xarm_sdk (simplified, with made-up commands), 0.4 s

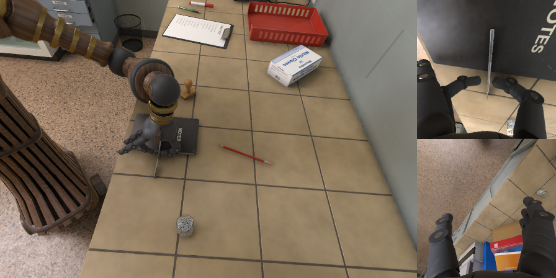R 662 22 373, 0 0 -100, 0 100 0, 126, tips 0 -75 145, 23 74 147, 0 74 147, -23 74 147. L 509 433 14, 5 -23 -97, 65 74 -14, 18, tips 0 19 129, 23 -98 133, 0 -17 130, -23 -101 130. Camera 879 289 636, -42 40 -81, 61 79 8
right.set_servo_cartesian([662.2, 21.7, 373.4, -179.9, -0.1, 180.0])
right.set_gripper_position(850)
right.move_thumb(0.0, -75.3, 145.1)
right.move_index(23.0, 73.6, 146.7)
right.move_middle(0.0, 73.6, 146.7)
right.move_ring(-23.0, 73.6, 146.7)
left.set_servo_cartesian([509.1, 433.4, 14.4, -171.7, 10.7, 140.3])
left.set_gripper_position(124)
left.move_thumb(0.0, 19.1, 128.7)
left.move_index(23.0, -98.0, 133.3)
left.move_middle(0.0, -16.9, 130.3)
left.move_ring(-23.0, -101.3, 130.5)

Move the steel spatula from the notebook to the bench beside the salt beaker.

right.set_servo_cartesian([662.3, 21.8, 373.4, -179.9, 0.0, 179.9])
left.set_servo_cartesian([509.2, 433.7, 7.6, -171.8, 10.7, 140.3])
left.set_gripper_position(121)
left.move_thumb(0.0, 19.3, 129.5)
left.move_index(23.0, -102.0, 129.3)
left.move_middle(0.0, -16.8, 130.4)
left.move_ring(-23.0, -102.5, 129.3)
